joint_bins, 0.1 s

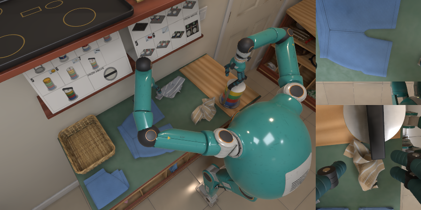R joints 127 65 -62 123 121 -100 -88, 350 -111 259, 1 0 -100, -100 0 -1, 54, tips 0 -36 145, 12 35 146, -12 35 146. L joints 113 88 -57 91 -74 114 -55, 484 367 287, -1 0 -100, 0 -100 0, 126, tips 0 75 145, 12 -74 147, -12 -74 147. Torso joints 400. Base. Camera -84 646 1148, 48 -29 -83, -55 -84 -3

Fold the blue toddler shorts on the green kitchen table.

128 128 128 128 128 128 129 111 128 128 128 128 128 128 128 128 128 128 129 128 128 128 128 128 255 128 128 128 128 128 128 128 128 128 128 127 137 128
